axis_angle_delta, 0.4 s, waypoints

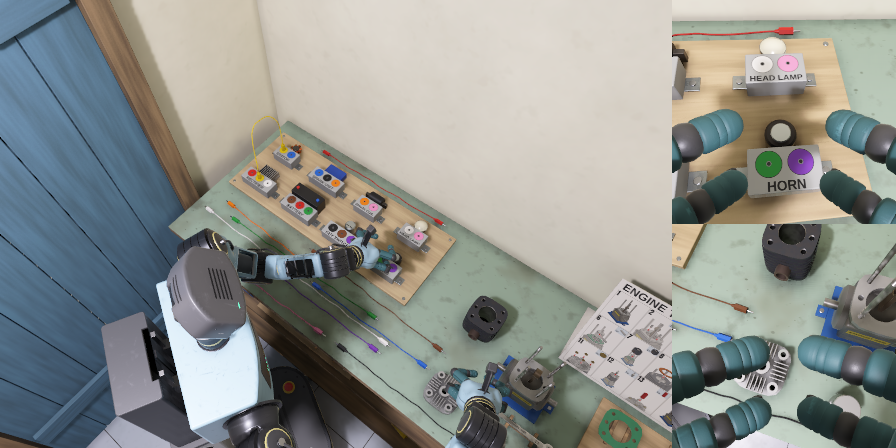R 541 -261 284, 44 47 -76, 74 -68 0, 12, tips 19 -14 109, 19 14 109, -19 15 109, -19 -15 109. L 525 178 173, 75 28 -60, 39 -92 6, 38, tips 19 27 112, 19 -27 111, -19 -27 112, -19 27 112. Base. Camera 178 -423 1408, 18 50 -85, 92 -38 -3

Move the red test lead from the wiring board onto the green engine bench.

right position: 0.0 0.0 0.0; rotation: -0.93 0.26 -0.27 0.1; gripper: 1.2; thumb: 0.0 0.1 0.0; index: 0.0 0.0 0.0; middle: 0.0 0.0 -0.1; ring: 0.0 -0.1 0.0
left position: 1.0 16.7 -1.5; rotation: 0.01 0.46 0.89 11.5; gripper: 3.8; thumb: 0.0 0.0 0.0; index: 0.0 0.0 0.0; middle: 0.0 0.0 0.0; ring: 0.0 0.1 0.0
base: 0.0 0.0 0.0
